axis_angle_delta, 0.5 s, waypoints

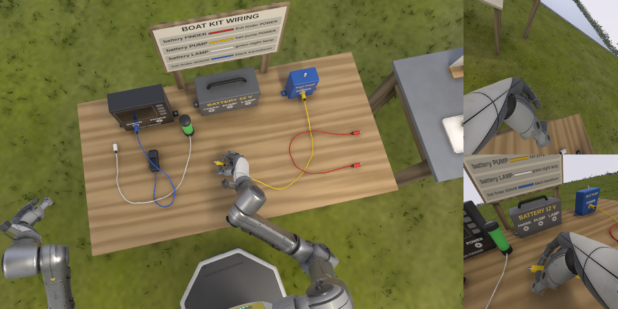R 574 -135 58, 42 55 -72, 73 -68 -10, 1, tips 18 37 122, 21 62 123, 7 48 67, -11 47 59. L 605 419 237, 72 -49 -50, -22 -84 50, 16, tips 16 -28 122, 18 -73 124, 7 -47 80, -11 -43 72. Base. Camera 288 -77 1257, 25 -9 -97, -33 -94 0

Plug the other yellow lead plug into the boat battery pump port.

right position: 4.7 -3.4 1.4; rotation: 0.36 0.19 -0.92 22.0; gripper: 0.1; thumb: 0.3 2.8 -1.3; index: 0.4 -2.6 -1.7; middle: 0.0 0.1 0.1; ring: 0.0 0.0 0.1
left position: 0.0 0.0 0.0; gripper: 1.6; thumb: 0.0 -0.1 0.0; index: -0.1 0.0 0.0; middle: -0.1 0.0 0.0; ring: 0.0 0.1 -0.1
base: 0.0 0.0 0.0
